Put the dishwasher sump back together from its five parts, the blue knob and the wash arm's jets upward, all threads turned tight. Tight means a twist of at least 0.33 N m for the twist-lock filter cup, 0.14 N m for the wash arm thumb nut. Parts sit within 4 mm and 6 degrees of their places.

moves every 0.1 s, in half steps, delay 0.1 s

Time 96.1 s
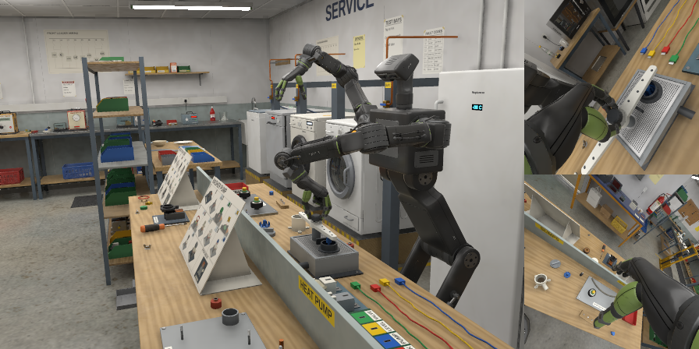C511 R531516750501600500405501470096t515488623i521606624m504606625r487607622l472604602e602494810 L542610621499600501402499517023t514474623i524436625m506436625r490457556l478458551e586545606

hold
Lt502482495i499510497
L501504498t501492499i499504499m500504499
L501504498500502500500t500501500i500499500m500499500
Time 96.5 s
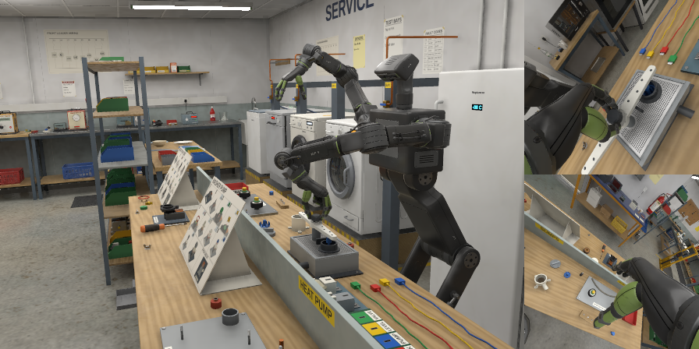C511 R531516750501600500405501470096t515488623i521606624m504606625r487607622l472604602e602494810 L542610621499600501402499518023t514474624i524436625m506435625r490457556l478458551e586544606

L501500498t500503500i500497500m500497500
L501498498500498500500t500504500i500495500m500495500
L501496498500468500500t500505500i500492500m500493500r500501502l500501501
L503496500500426503500t501503500i500494500m500494500r500500504l501502505
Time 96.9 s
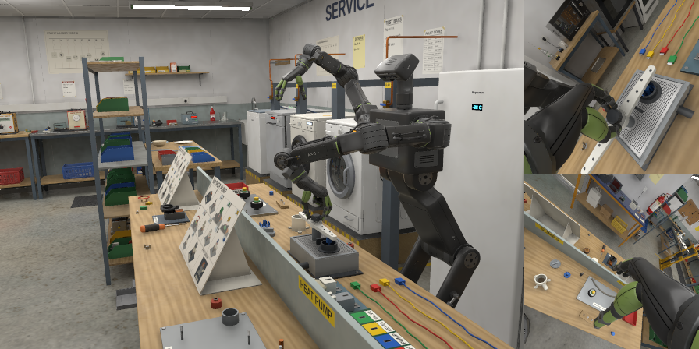C511 R531516750501600500405501470096t515488623i521606624m504606625r487607622l472604602e602494810 L541610620500600501401500516031t514478624i524432625m506432625r490457556l478458551e586545607

Re497500500 L504498498500402503500t501501500r500501504l500501503e518516476
L505498497502396501500m500499500r500503504l501502505
L503498497503394500500r500503504l501501504e537508453
L504500498501394498500t500500501r500502504l501501504
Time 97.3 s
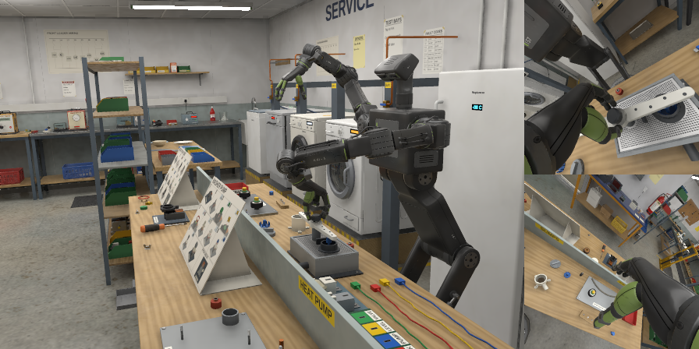C511 R531516750501600500405501470096t515488623i521606624m504606625r487607622l472604602e602494810 L541610620499600501415499447038t515480624i524427625m506427625r490459561l478461556e589548601

L503500500500396500500r500500502
L503498500502396501500r500500502e575496432
L503498500502394501500r500500502l500500501
L503498500502394501500
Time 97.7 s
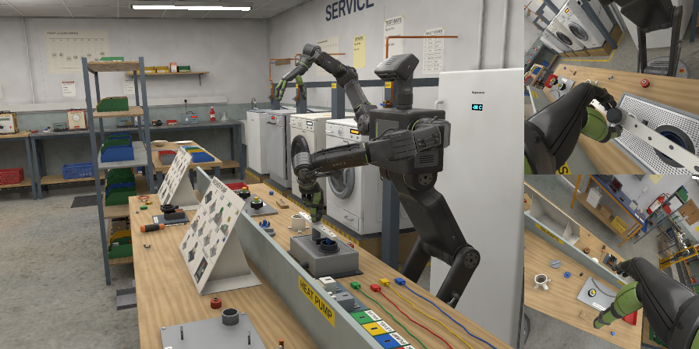C511 R531516750501600500405501470096t515488623i521606624m504606625r487607622l472604602e602494810 L541610620500600500477500403038t515480625i524427625m506427625r490460564l479461559e602548588

L503498500502396501500e584482452
L503498500500396503500
L503496503500408503500
L503496503502424501500e540466486
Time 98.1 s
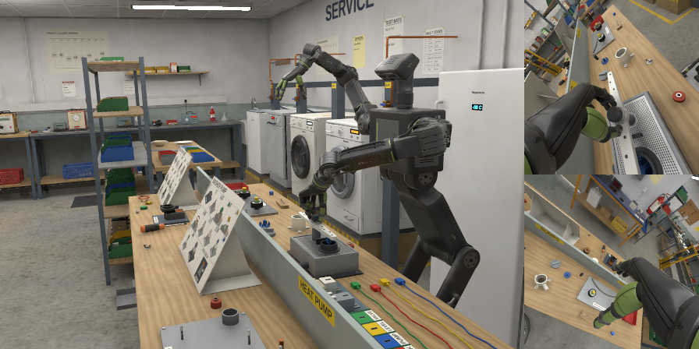C511 R531516750501600500405501470096t515488623i521606624m504606625r487607622l472604602e602494810 L541610620500600500551500414038t515480625i524427625m506427625r490460566l478461560e620544577

L500496503502432501500e520448498
L500498503502438501500
L502498504500444500500
L505498504501448498500e496468507
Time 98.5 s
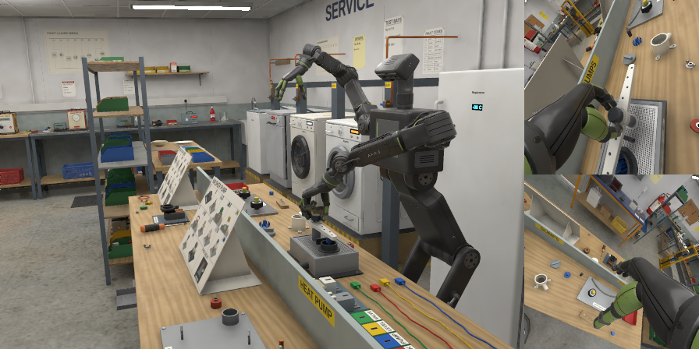C511 R531516750501600500405501470096t515488623i521606624m504606625r487607622l472604602e602494810 L541610620499600501585501448038t515480625i524427625m506427625r490460566l478461560e625535576

L503496503501450498500e504500498
L503498500500448500500
L503498500500438500500
L500496500500430500500
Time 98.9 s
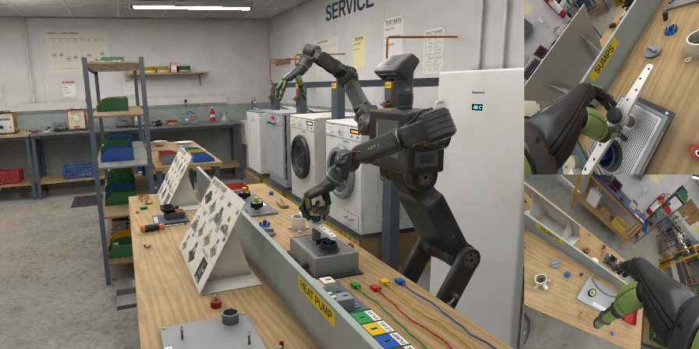C511 R531516750501600500405501470096t515488623i521606624m504606625r487607622l472604602e602494810 L542610621500600501599500484038t515480625i524427625m506427625r490460566l478461560e625533576

L499498502500420500500
L499498502500408500500
L500498500500398500500e425502537
L500498500500394500500
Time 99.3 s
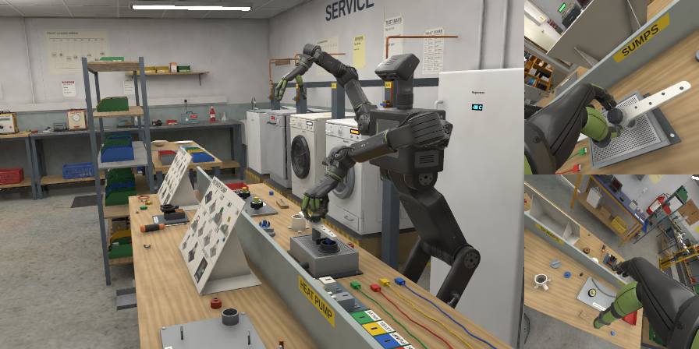C511 R531516750501600500405501470096t515488623i521606624m504606625r487607622l472604602e602494810 L541610620500600501589500545038t515480625i524427625m506427625r490460566l478461560e618535579

L502496501500394500500e414502556
L502498501500394500500
L502498501498394499500e427514559
L503500500500394497500
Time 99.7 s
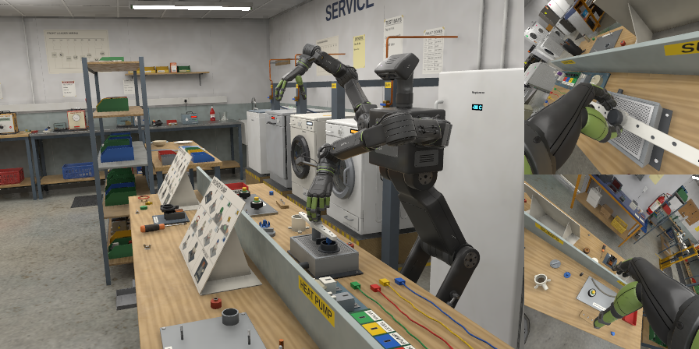C511 R531516750501600500405501470096t515488623i521606624m504606625r487607622l472604602e602494810 L541610620498600501532500595038t515480625i524427625m506427625r490460566l478461560e602536589

L503498500501394498500t500494500i500505500m500505500e449512552
L504498501501396498500e455494554
L503496500500414500500t500494500m500505500e464488546
L501496498500452500500t500495500i500505500m500505500
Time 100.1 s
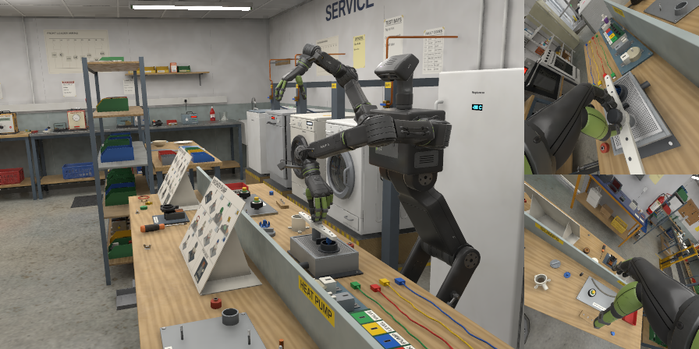C511 R531516750501600500405501470096t515488623i521606624m504606625r487607622l472604602e602494810 L541610621499600501457499590029t515475625i524431625m506431625r490460566l478461560e590538601

Lt500499500m500505500
Li500502500m500500499
L504500498502524501500t502491497i499502499m500503498l500500499e507486495
L503500500502564501500t502481495i499505498m500506497r500500498l501500497
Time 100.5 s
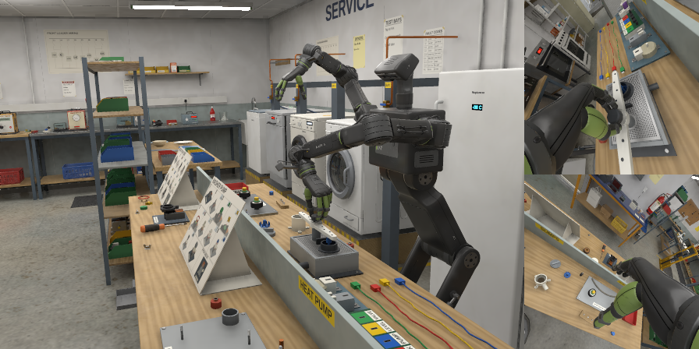C511 R531516750501600500405501470096t515488623i521606624m504606625r487607622l472604602e602494810 L541610621499600501447499585027t514475625i524434626m506433625r490460566l478461560e588537604

L503498500500594500500t503476492i499509497m500510497r500500497
L501498498499604502500t501478493
L503498497499604502500i499510497r500500497l501499497
L503498497499604502500r500500497
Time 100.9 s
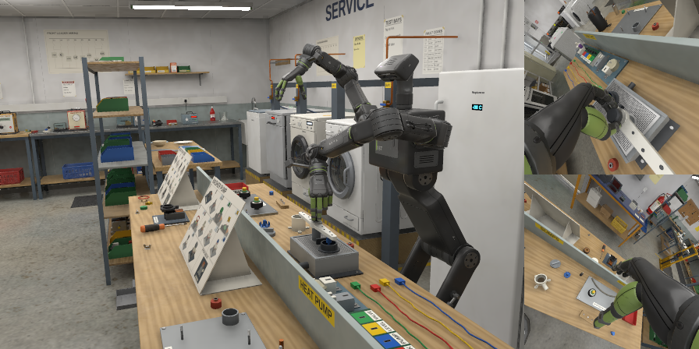C511 R531516751501600500405501470096t515488623i521606624m504606625r487607622l472604602e602494810 L541610621499600501512499599023t515472624i524433625m506433625r490460563l479461557e594533598

L501498498500604500500
L501498498500604500500r500500497l500500498e574494445
L501498498502604501500
L501500498502606501500e587520445
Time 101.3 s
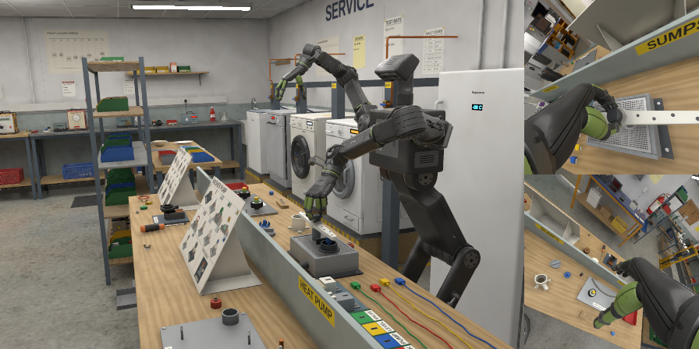C511 R531516750501600500405501470096t515488623i521606624m504606625r487607622l472604602e602494810 L541610621500600500578500562023t515472624i524434625m507434625r490460560l479460554e608531586

L501500498500600503500r500499498l500499498
L501500498500586503500
L501500498500576500500
L500500500500568500500
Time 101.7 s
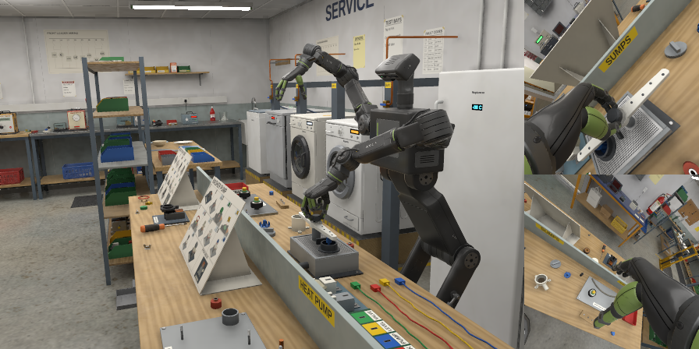C511 R531516750501600500405501470096t515488623i521606624m504606625r487607622l472604602e602494810 L542610621500600501600500498023t515472624i524434625m507434625r490460558l479459552e623534577

L500498500502558501500r500499499l500499499
L501498498500554503500e507512495
L501500498499552502500
L501500498498554499500r499498499
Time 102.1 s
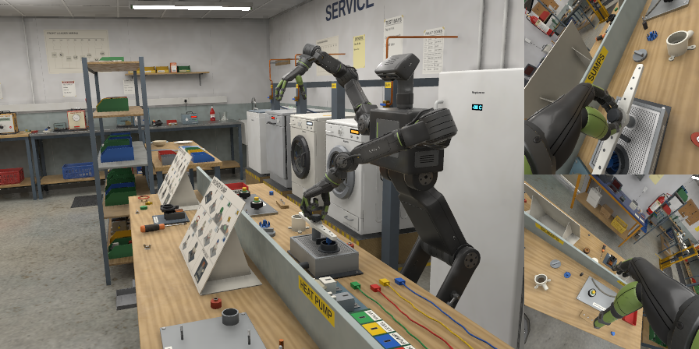C511 R531516750501600500405501470096t515488623i521606624m504606625r487607622l472604602e602494810 L542610621499600501590501456023t515472624i524434625m507434625r490459557l478458551e626533576

L500500500498560499500
L500500500500566500500
L501500498500574500500
L501500498500588500500t499479494
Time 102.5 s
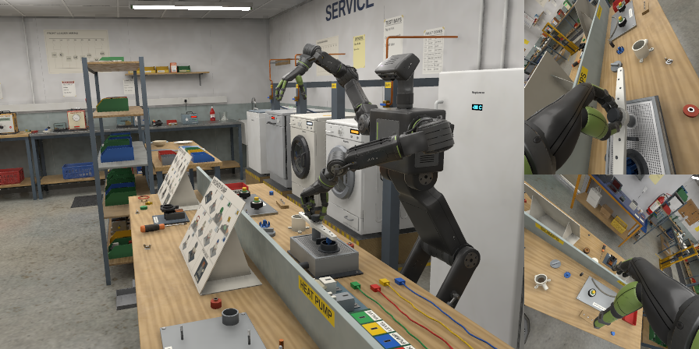C511 R531516750501600500405501470096t515488623i521606624m504606625r487607622l472604602e602494810 L542610621499600500561501421023t516472624i524433625m507434625r490457556l478458551e624541576

L502500501500600500500e429530532
L502500501498606499500
L502500501498608499500e406514557
L502500501498608499500
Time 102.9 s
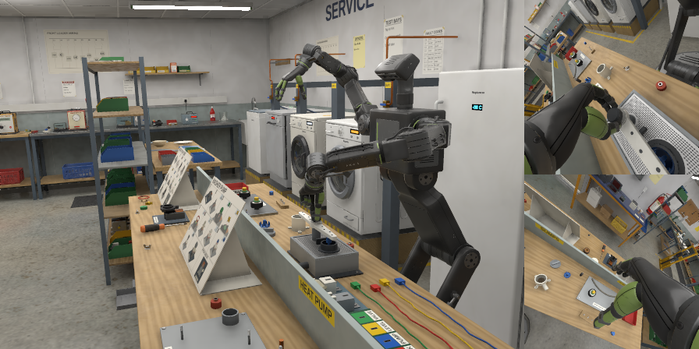C511 R531516750501600500405501470096t515488623i521606624m504606625r487607622l472604602e602494810 L541610620498600501493500400023t516471624i524433625m507433625r490457556l478458551e611547582

L504500501498606499500
L504500501498606499500e423500571
L504498501497608497500
L504498501497608497500
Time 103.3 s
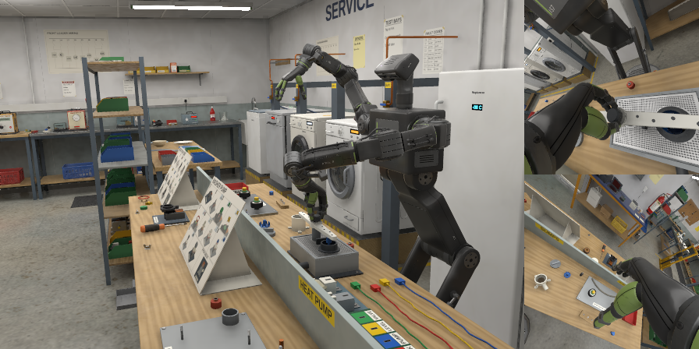C511 R531516750501600500405501470096t515488623i521606624m504606625r487607622l472604602e602494810 L541610620498600502425500434023t515471624i524433625m507433625r490457556l478458551e595549595

L504498501497606497500e459492552
L504498501496606499500
L503498500497590500500
L504496498498550499500
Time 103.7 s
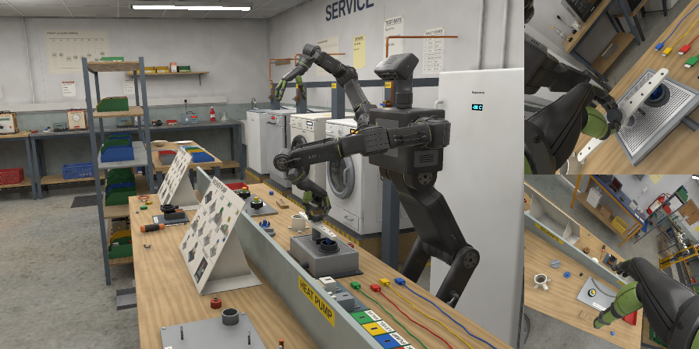C511 R531516750501600500405501470096t515488623i521606624m504606625r487607622l472604602e602494810 L541610621499600501400499505023t514471624i524433625m507433625r490457556l478458551e587546605

hold
L504498498
L504498498500500500500
hold
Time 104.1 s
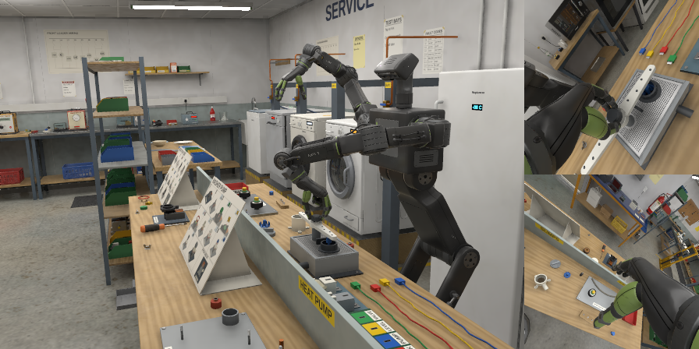C511 R531516750501600500405501470096t515488623i521606624m504606625r487607622l472604602e602494810 L541610621499600501402499518023t514472624i524434625m507433625r490457556l478458551e586546606

hold
L504498498500502500500t501487497i499506499m500506498
Lt500498500i500501500m500501500
Lt500502500i500498500m500498500
L503498500500492500500t500503500i500496500m500496500
Re498502499 L503498500500454500500t500507499i500493500m500493500r500501501l500501501e500504500
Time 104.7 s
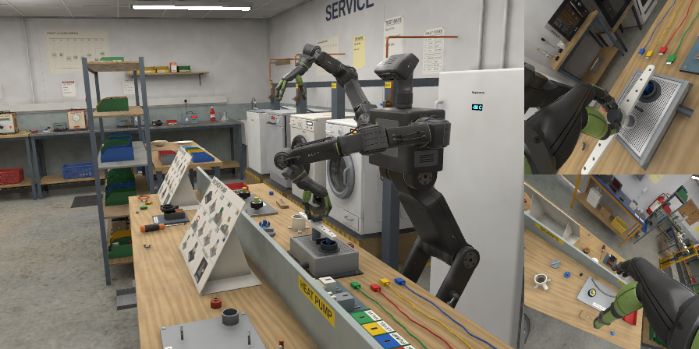C511 R531516750501600500405501470096t515488623i521606624m504606625r487607622l472604602e602494811 L541610621499600501402499519026t514474625i524433625m507433625r490457556l478458551e586546606

L503500500500416500500t501506499i500495500r500503503
L503498497502398501500i500498500m500498500r500502506l501502505
L504500498502396501500t501501500r500501504l501501503e529510459
L504500498502396501500r500500503l501501506
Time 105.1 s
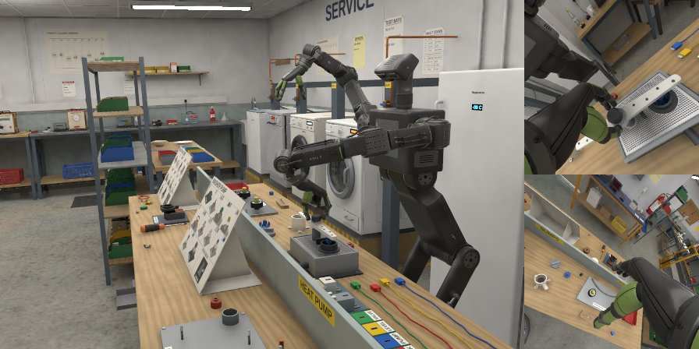C511 R531516750501600500405501470096t515488623i521606624m504606625r487607622l472604602e602494810 L541610621499600501405499468038t514480624i524427625m507426625r490460559l478459553e588548603

L504498498502396501500r500500502
L503498500502394501500l500501504e566500433
L503498500502394501500r500500502l500500502
L503498500502396501500r500500502
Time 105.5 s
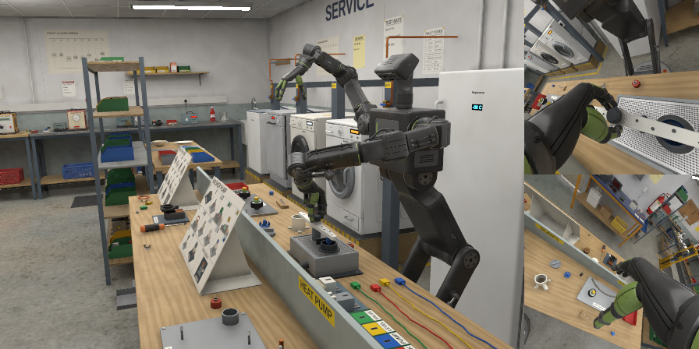C511 R531516750501600500405501470096t515488623i521606624m504606625r487607622l472604602e602494810 L541610620499600500455500411037t515480624i524428625m507427625r490460563l479461558e599549590

Re500498500 L503498500502396501500r500500502e584486445
L503498500502394501500r500500502
L502496501502398501500
L503496503502412501500e555470478
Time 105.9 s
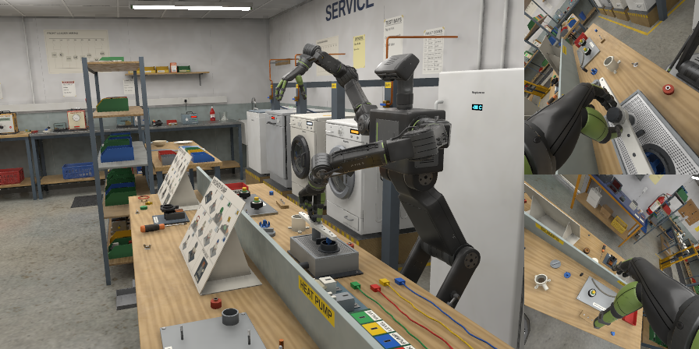C511 R531516750501600500405501470096t515488623i521606624m504606625r487607622l472604602e602494810 L541610620500600500531500405037t515480624i524428625m507427625r490460565l478461559e617546579

L502496504500426503500
L500496503500434503500e516446500
L502496504502440501500
L503496503503446500500
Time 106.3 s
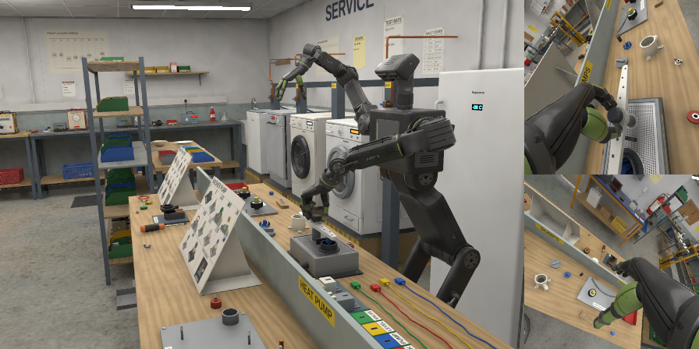C511 R531516750501600500405501470096t515488623i521606624m504606625r487607622l472604602e602494810 L541610620499600500578501438037t515480624i524428625m507427625r490460566l478461559e625538576

L503498503501448498500e499482504
L503498503501448498500
L503498500500442500500
L501498498500436500500
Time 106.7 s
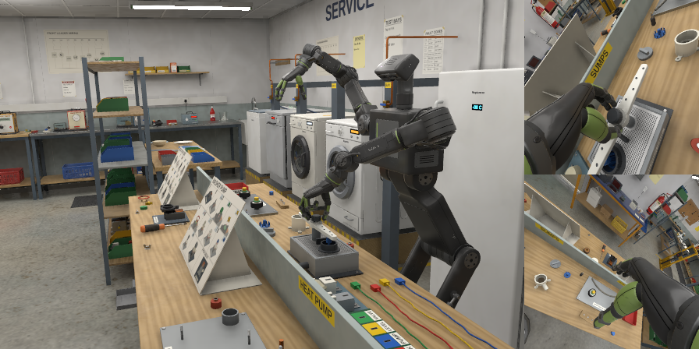C511 R531516750501600500405501470096t515488623i521606624m504606625r487607622l472604602e602494810 L542610621500600501596500473037t515480624i524428625m507427625r490460566l478461559e625532577

L500498500500430500500
L499498502500420500500e459504515
L499496502500406500500
L499496502500396500500e421498541
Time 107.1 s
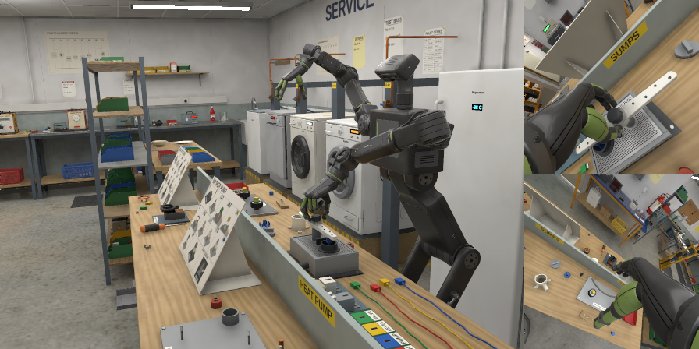C511 R531516750501600500405501470096t515488623i521606624m504606625r487607622l472604602e602494810 L541610620500600501597500524037t515480624i524428625m507427625r490460566l478461559e620534578

L502498501500394500500
L502498501500394500500e417506556
L503500500501394498500
L503498500501394498500e430516559
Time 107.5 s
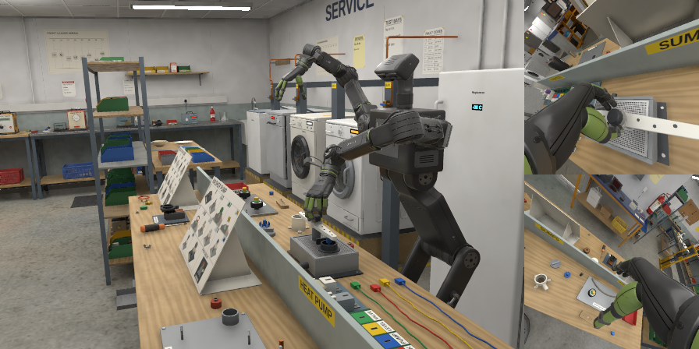C511 R531516750501600500405501470096t515488623i521606624m504606625r487607622l472604602e602494810 L541610620498600501553500585037t515480624i524428625m507427625r490460566l478461559e604535588

L503500500500394497500t500498500i500501500m500503500
L503498500501394498500t500495500i500504500m500505500e449518552
L504498501501396498500m500505500e458500551
L503496500500426500500t500496500i500504500m500505500e470490540
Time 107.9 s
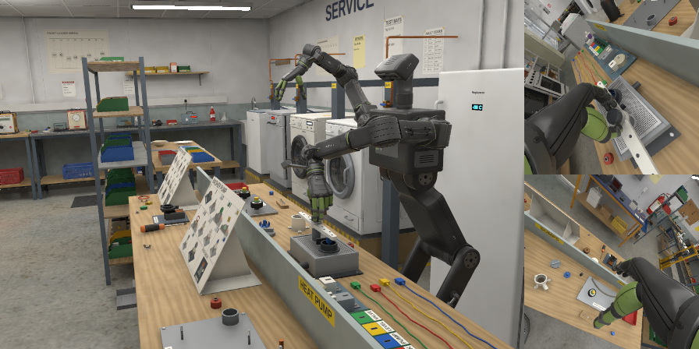C511 R531516750501600500405501470096t515488623i521606624m504606625r487607622l472604602e602494810 L541610621499600501477499597034t515478624i524429625m507430625r490460566l478461559e592539599

L501496498499466502500t500496500i500504500m500505500e484488523
Lm500501499
L503498500500502500500t500501500i500504500m500500499
L503498500500534500500t501495499i499501500m499504499
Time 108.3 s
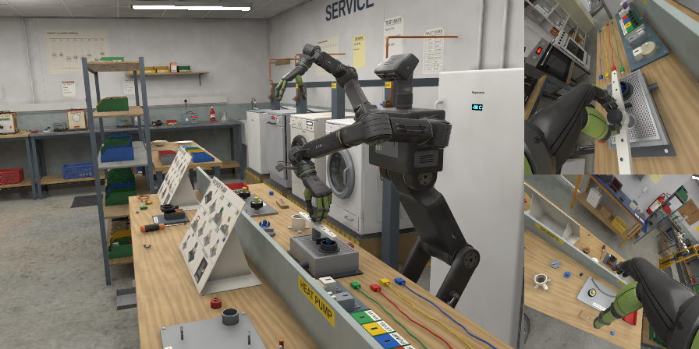C511 R531516750501600500405501470096t515488623i521606624m504606625r487607622l472604602e602494810 L541610621499600500446499584027t515474624i524433625m507433626r490460566l478461559e588536604

L501498498500576500500t501487497i499505499m499509498r500499498l501500498e521478478
L501498498502600501500t501485496i498506498m499509497r500500497
L503498500500604500500t501485496i499507498m500508497l501500497
L503498500500604500500t501483496i499508498m500509497r500500497
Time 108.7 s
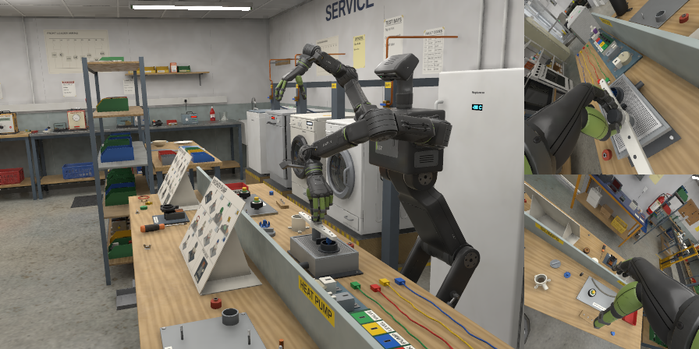C511 R531516750501600500405501470096t515488623i521606624m504606625r487607622l472604602e602494810 L541610621499600501489499599024t515473624i524434625m506434625r490459564l479460558e593533600

L501498498500604500500t501481495i499509498m500509497r500500497l501500498
L503498500502604501500t500484495i499508498m500508497l500500498e569492445
L503500500502604501500t500483495r500500497l500500498
L503500500500606500500t500486496i499506498m500507497l500500498e585520441
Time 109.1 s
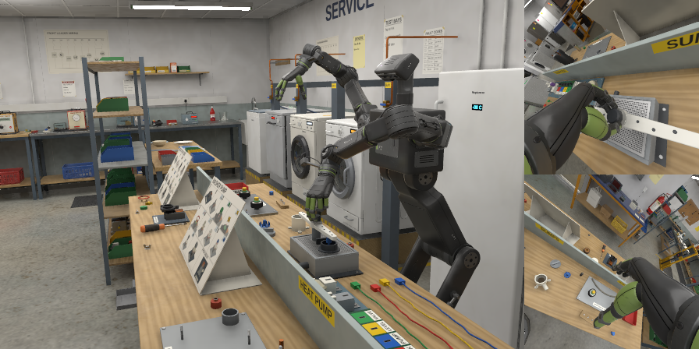C511 R531516750501600500405501470096t515488623i521606624m504606625r487607622l472604602e602494810 L541610621500600501562499579024t516473624i524434625m506435625r490460561l479460555e605530588

L503500500499606502500t500483495i499507498m500508497r500499497l500499498
L503500500500594503500t500481495i499508498m500509497l500499498
L504500498502582501500t500480494i499509498r500499498l500499498e542492483
L503500500500574500500
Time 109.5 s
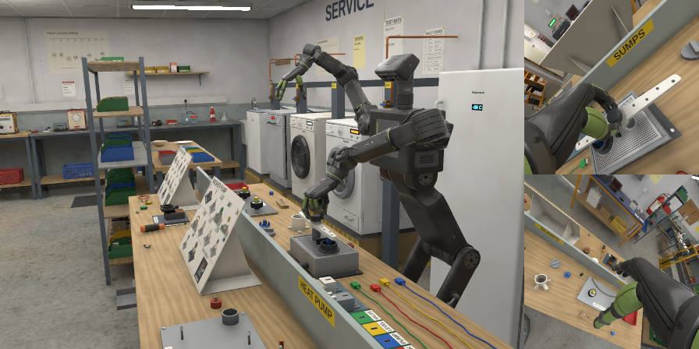C511 R531516750501600500405501470096t515488623i521606624m504606625r487607622l472604602e602494810 L541610621499600500599501515023t515473624i524434625m506435625r490459558l478460553e621533578

L501500498500564500500m500510496r500499499l500499499
L501500498500554500500i499509497l500499499e507498498
L500500497500550500500e505522494
L500500497500550500500r499499499
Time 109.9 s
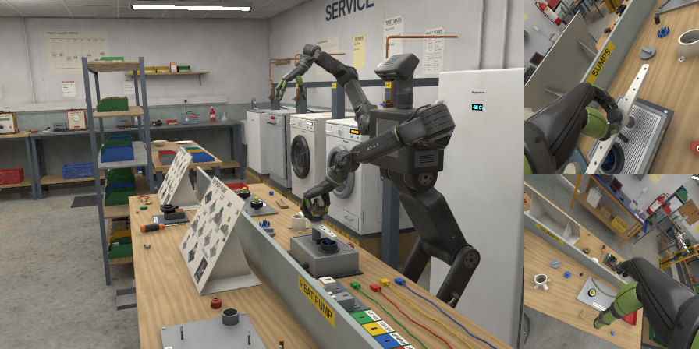C511 R531516750501600500405501470096t515488623i521606624m504606625r487607622l472604602e602494810 L542610621500600501595501467023t515472624i524434625m506435625r490458557l478459551e625530577

L500500497499554502500
L500500497499560502500
L500500497500566500500
L501500498498574499500
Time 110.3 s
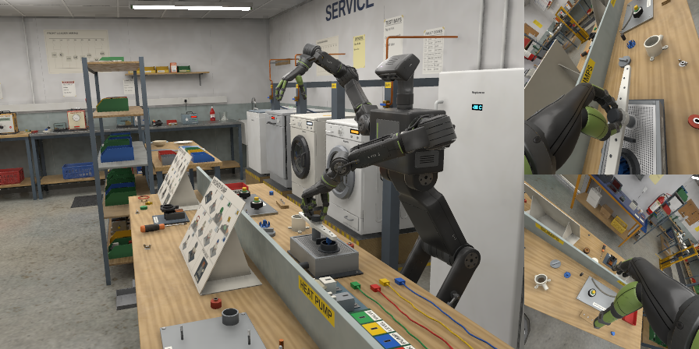C511 R531516750501600500405501470096t515488623i521606624m504606625r487607622l472604602e602494810 L541610621499600501574501433023t516472624i524434625m506435625r490458556l478458551e625539576

L501500498498588499500e447534521
L501500498498602499500
L501500498500606500500t498481494r500499500e415520546
L501500498500606500500
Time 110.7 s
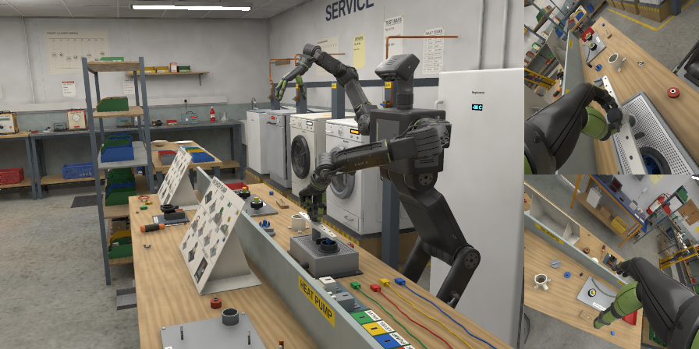C511 R531516750501600500405501470096t515488623i521606624m504606625r487607622l472604602e602494810 L541610621499600500520501402023t516472624i524434625m506435625r490458556l478458551e615546580

L500500500498608499500
L500500500497608500500e414504572
L502498501497606500500
L502498501496606499500
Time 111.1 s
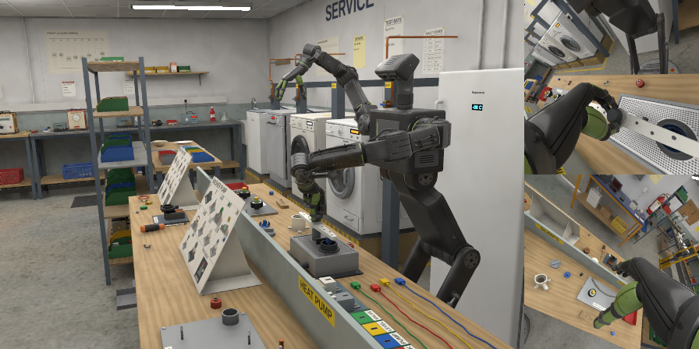C511 R531516750501600500405501470096t515488623i521606624m504606625r487607622l472604602e602494810 L541610621498600502446501416023t515472624i524433625m506434625r490457556l478458551e598549592

L502498501496608499500e446494562
L502498501496608499500
L502496501497606500500e472482537
L502496501498586499500
